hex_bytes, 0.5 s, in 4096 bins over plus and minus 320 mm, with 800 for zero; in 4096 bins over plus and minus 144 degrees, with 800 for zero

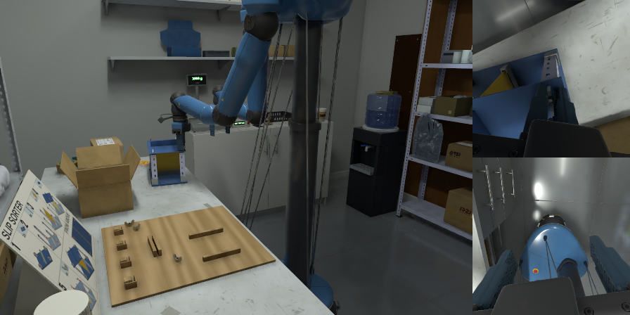R -90 385 1811, 0 100 0, 79 0 61, 94. L -261 393 1516, 0 100 0, -17 0 -99, 12. Base. Camera 573, 0 28 96, 100 0 0

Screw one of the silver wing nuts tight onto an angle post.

8008008008008008000007FF7FF8017FF7FF94B923800800800
